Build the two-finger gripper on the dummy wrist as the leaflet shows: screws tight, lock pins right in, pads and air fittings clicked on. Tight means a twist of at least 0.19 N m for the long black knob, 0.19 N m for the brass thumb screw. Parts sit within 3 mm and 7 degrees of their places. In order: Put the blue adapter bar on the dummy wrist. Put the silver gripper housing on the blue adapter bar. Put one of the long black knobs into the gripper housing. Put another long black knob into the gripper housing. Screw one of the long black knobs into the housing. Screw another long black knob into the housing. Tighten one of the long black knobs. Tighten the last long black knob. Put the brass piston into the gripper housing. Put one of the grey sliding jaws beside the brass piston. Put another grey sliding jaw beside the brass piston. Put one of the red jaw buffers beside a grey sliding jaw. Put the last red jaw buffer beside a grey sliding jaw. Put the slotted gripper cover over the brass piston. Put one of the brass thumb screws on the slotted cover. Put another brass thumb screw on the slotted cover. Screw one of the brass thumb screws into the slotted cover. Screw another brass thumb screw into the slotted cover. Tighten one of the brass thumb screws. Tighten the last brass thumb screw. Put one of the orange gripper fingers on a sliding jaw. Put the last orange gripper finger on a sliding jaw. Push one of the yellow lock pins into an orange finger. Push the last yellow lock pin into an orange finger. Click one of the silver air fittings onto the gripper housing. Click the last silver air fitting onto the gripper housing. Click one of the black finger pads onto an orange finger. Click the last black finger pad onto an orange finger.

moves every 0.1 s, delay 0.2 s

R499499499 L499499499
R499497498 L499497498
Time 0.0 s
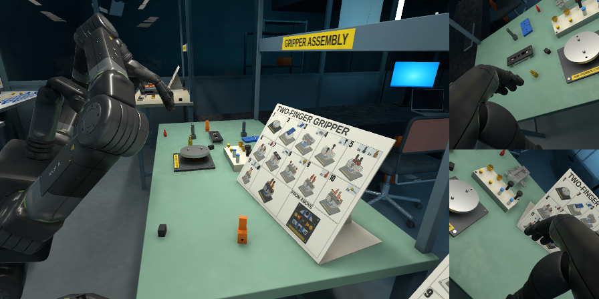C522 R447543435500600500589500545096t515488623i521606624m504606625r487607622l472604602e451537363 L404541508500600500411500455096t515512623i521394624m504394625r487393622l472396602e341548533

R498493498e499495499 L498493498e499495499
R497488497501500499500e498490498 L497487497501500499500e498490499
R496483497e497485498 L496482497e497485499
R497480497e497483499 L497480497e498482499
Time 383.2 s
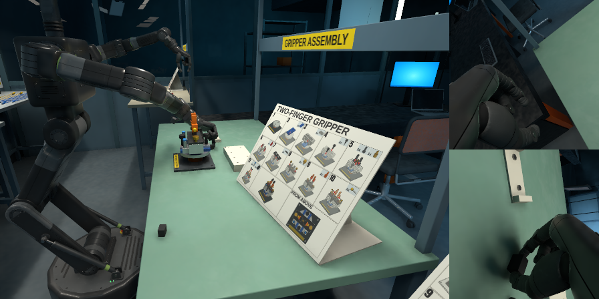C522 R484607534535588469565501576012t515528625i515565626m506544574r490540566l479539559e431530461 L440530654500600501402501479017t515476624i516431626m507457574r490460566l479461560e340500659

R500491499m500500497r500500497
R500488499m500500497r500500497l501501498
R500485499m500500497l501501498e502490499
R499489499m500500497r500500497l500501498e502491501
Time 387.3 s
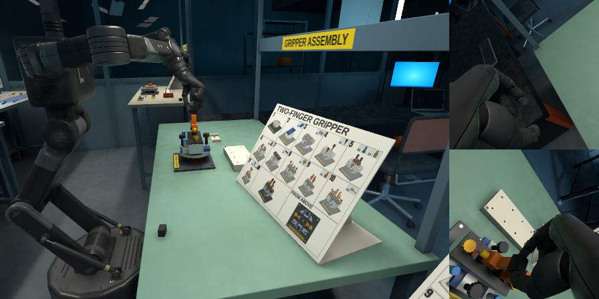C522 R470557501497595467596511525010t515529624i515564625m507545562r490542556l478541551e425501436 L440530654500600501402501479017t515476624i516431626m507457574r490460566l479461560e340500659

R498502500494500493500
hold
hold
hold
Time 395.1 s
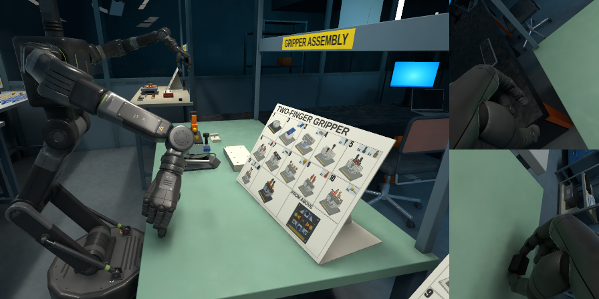C522 R464607383474597500501500400015t515526624i515568625m506543574r490540566l479539559e406523409 L440530654500600501402501479017t515476624i516431626m507457574r490460566l479461560e340500659

Rt500503500
Rt500503500i500495500
Rt500504500i500494499
Rt500502500i500496499m500500499
Rt501508498i501492497m500500497r500500498l500500499
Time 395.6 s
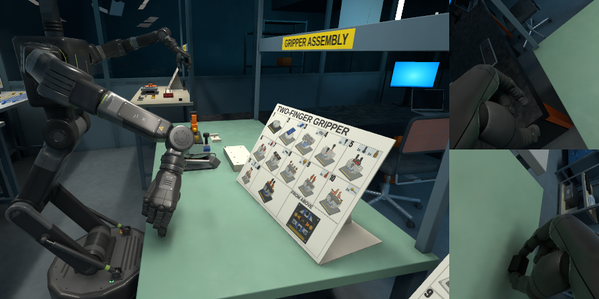C522 R464607383474597500501500400012t515528624i515565626m506543575r490540566l479539559e405523409 L440530654500600501402501479017t515476624i516431626m507457574r490460566l479461560e340500659

Rt501513496i502487496r500500497l500500497
Rt501514496i502487496m500500497
Rt501514496i502486496m500500497r500500497l501500497
R499497500m500500497r500500497l501501498
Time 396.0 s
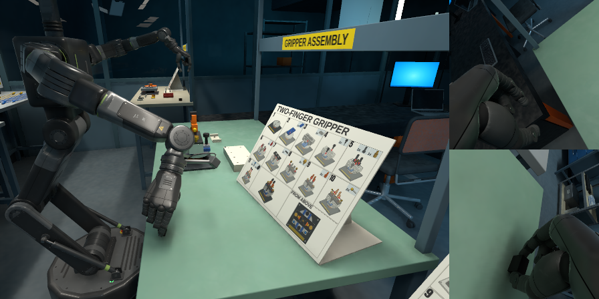C522 R464607382474597500501500400010t515529624i515564625m506544572r490540564l479539557e405523409 L440530654500600501402501479017t515476624i516431626m507457574r490460566l479461560e340500659

R499495500m500500497l501501498
R499492500m500500497r500500497l500500498
R500491501
R500488500m500500497r500501497l500500498
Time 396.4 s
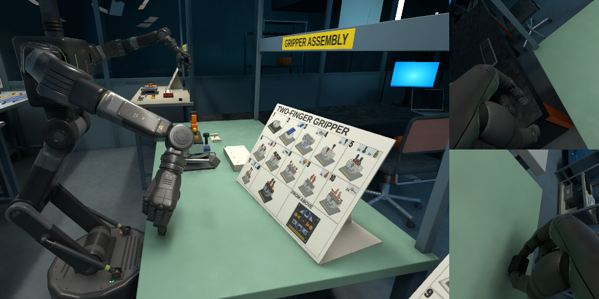C522 R464606382474597500501500400010t515529624i515563625m506544568r491540561l479540555e405523409 L440530654500600501402501479017t515476624i516431626m507457574r490460566l479461560e340500659

R499486500
R499489500m500500497l500501498
Rm500501498r499501499
hold
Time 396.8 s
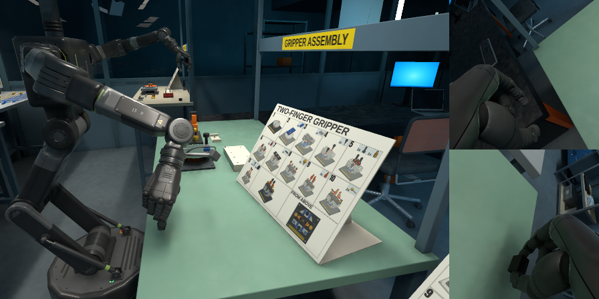C522 R464601382474597500501500400010t515529624i515564625m506544565r491541557l479540552e404520407 L440530654500600501402501479017t515476624i516431626m507457574r490460566l479461560e340500659

R499499500
Rm500501499r500501499l500501499
R499492501500498500500
R499480502500496500500
R499465505501491499500
R499453509502484498500
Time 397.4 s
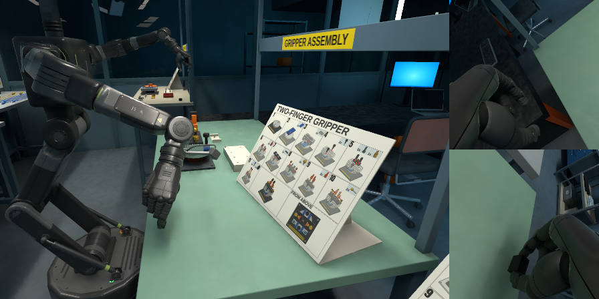C522 R464601383474597500502500400011t515529624i515564625m507545563r490542556l478542551e404520407 L440530654500600501402501479017t515476624i516431626m507457574r490460566l479461560e340500659

R500448518502479497500
R501448528503476497500
R503454539503476497500e480487488
R504461547503475498500e487490492
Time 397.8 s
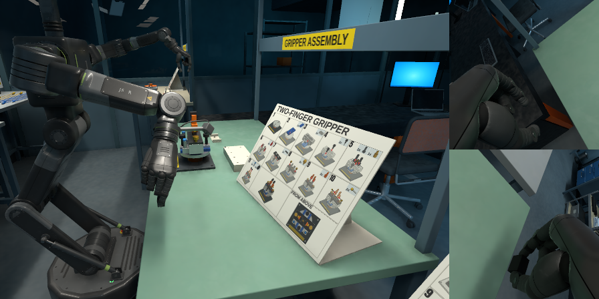C522 R464585386477597497521502402011t515529624i515564625m507546563r490542556l478542551e395514400 L440530654500600501402500479017t515476624i516431626m507457574r490460566l479461560e340500659

R505470554503475498500e494493497
R505479557504476498500e499497501
R505484558504476499500e503496503
R505487559504476499500e508496504
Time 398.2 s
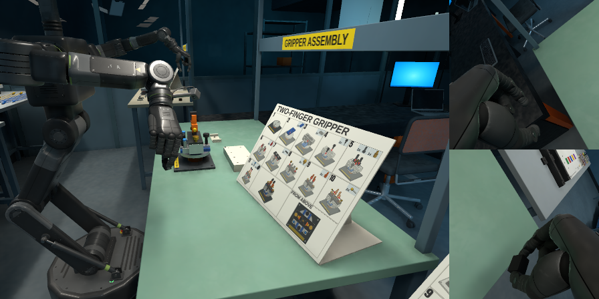C522 R465569403482598493552504415011t515529624i515564625m507546563r490542556l478542551e389510397 L440530654500600501402501479017t515476624i516431626m507457574r490460566l479461560e340499659

R505488561504475499500e511495506
R506488560505475499500
R506489560505475500500
R505489559505476501500
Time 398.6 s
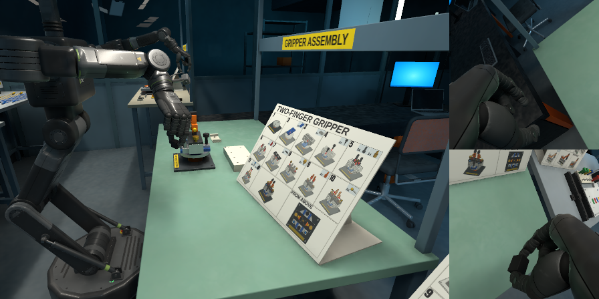C522 R467564427486599493577506437011t515529624i515564625m507546563r490542556l478542551e391508398 L440530654500600501402501479017t515476624i516431626m507457574r490460566l479461560e340500659

R505489560504476501500
R506488560504475500500e522493516
R506489560504475501500e523490518
R505488559504476501500
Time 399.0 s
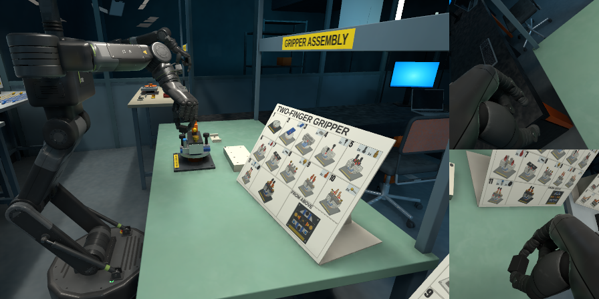C522 R469560450487599494594510466011t515529624i515564625m507546563r490542556l478542551e398507403 L440530654500600501402501479017t515476624i516431626m507457574r490460566l479461560e340500659

R505489559504476501500
R505491556504477501500
R505495548504481502500
R504500539503486501500
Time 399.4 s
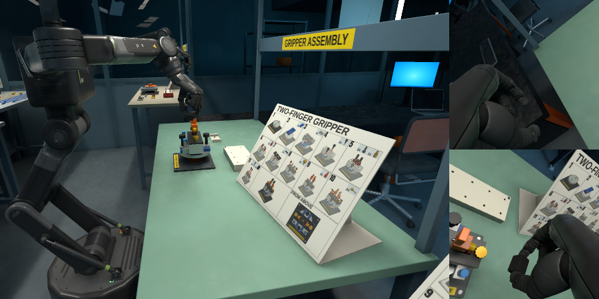C522 R471556474488599494599512500011t515529624i515564625m507546563r490542556l478542551e408504411 L440530654500600501402501479017t515476624i516431626m507457574r490460566l479461560e340500659

R502502526502491501500e512499514
R500501512e505498506
Re501496502
hold
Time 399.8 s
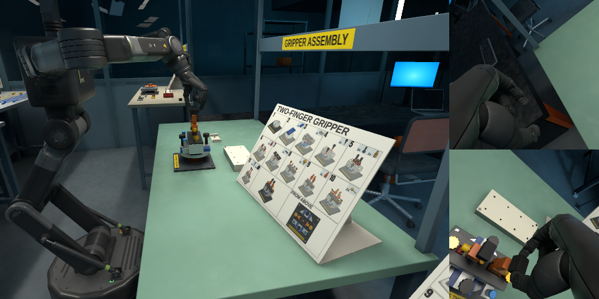C522 R473555491487599495597514521011t515529624i515564625m507546563r490542556l478542551e415503419 L440530654500600501402500479017t515476624i516431626m507457574r490460566l479461560e340500659

hold
R499500497
R500500497501501500500
R500501497
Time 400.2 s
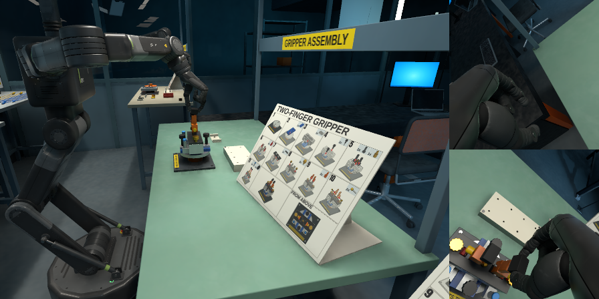C522 R473555492487599495597514522011t515529624i515564625m507546563r490542556l478542551e416502420 L440530654500600501402501479017t515476624i516431626m507457574r490460566l479461560e340500659

R499501498
R499502499
hold
R499501500
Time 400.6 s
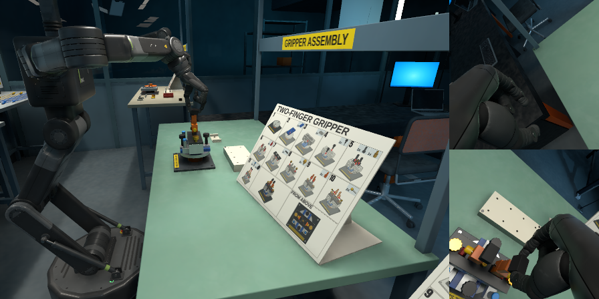C522 R473556491486599496597514521011t515529624i515564625m507546563r490542556l478542551e415503419 L440530654500600501402500479017t515476624i516431626m507457574r490460566l479461560e340500659

hold
R497500500t500514496i502487496r500501500
R495499501
R495500501499500499500
